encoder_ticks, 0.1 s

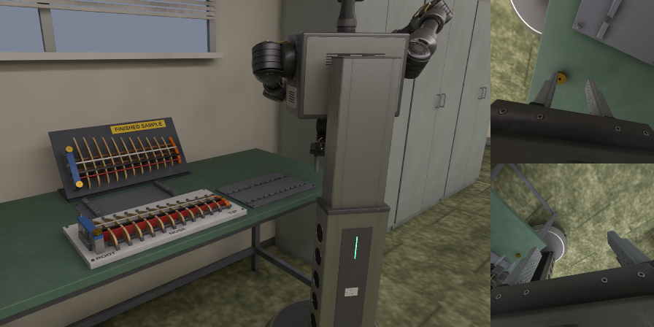R joints -49 140 30 110 -52 19 142, 492 -387 1127, 0 0 -100, 13 -99 0, 110. L joints 71 -13 -114 100 -74 -21 154, 301 -46 876, -1 1 -100, 76 65 0, 46. Torso joints 871. Base. Camera -1174 512 1383, 95 -14 -29, -14 -99 0
1495,3639,2392,3298,1453,2264,3666,110,2861,1904,753,3183,1208,1813,3799,46,871,0,0,2048

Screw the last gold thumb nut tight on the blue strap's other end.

1494,3639,2392,3298,1453,2264,3666,110,2853,1873,756,3149,1201,1815,3815,46,871,0,0,2048
